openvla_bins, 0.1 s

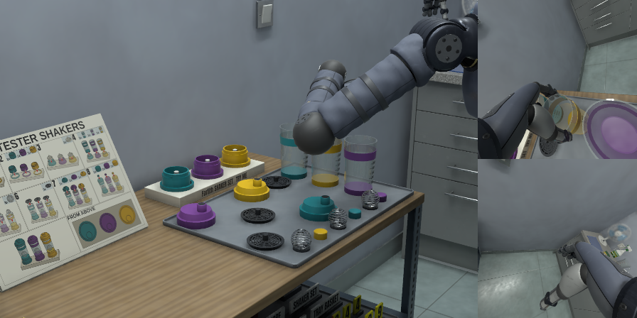R 569 -417 2185, 0 95 31, -22 -30 93, 96, tips 15 -12 123, 21 106 124, 4 106 125, -13 107 122, -28 104 102. L 248 -65 2090, 0 95 31, 4 31 -95, 78, tips 15 -1 125, 24 -94 126, 6 -95 125, -10 -40 62, -21 -39 56. Base. Camera 738, 0 -95 -31

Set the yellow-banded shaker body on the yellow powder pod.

128 128 128 128 128 128 255 128 128 128 128 128 128 128 128 128 128 128 128 128 128 128 128 122 126 128 128 128 169 128 128 128 128 128 128 128 128 128 128 128 127 128 128 127 128 128 128
